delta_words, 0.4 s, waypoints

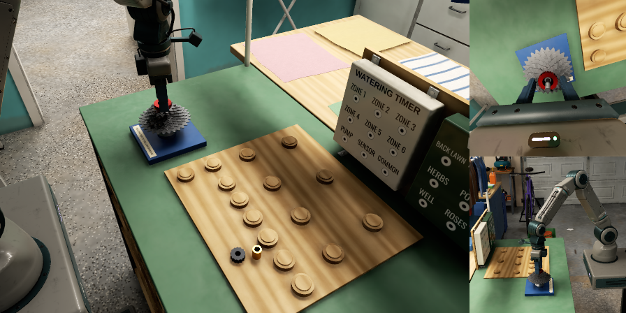R -164 481 726, 0 100 0, 28 0 -96, 50. Base. Camera 1461, 1 67 74, 100 -1 0

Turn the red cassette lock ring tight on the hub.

R down 1 ccw 52 B500500500
